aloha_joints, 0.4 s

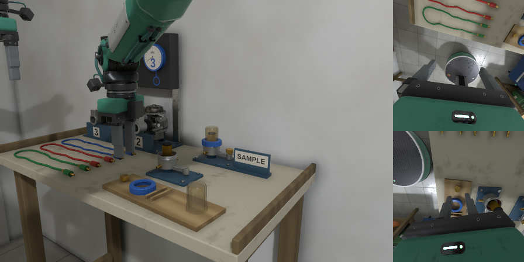R joints 102 27 -115 92 -79 71 -38, 621 -119 88, -1 0 -100, 99 15 -1, 32. L joints 101 41 -85 112 -77 97 -108, 511 156 254, -1 -1 -100, 0 -100 1, 110. Torso joints 550. Camera 139 -613 296, 82 51 -24, 53 -85 0
[1.761, 0.723, -1.492, 1.961, -1.352, 1.699, -1.883, 1.00, 1.781, 0.468, -2.007, 1.598, -1.381, 1.235, -0.668, 0.29, 0.550]

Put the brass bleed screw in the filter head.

[1.762, 0.724, -1.492, 1.962, -1.352, 1.700, -1.882, 1.00, 1.739, 0.462, -2.019, 1.596, -1.412, 1.203, -0.680, 0.29, 0.550]
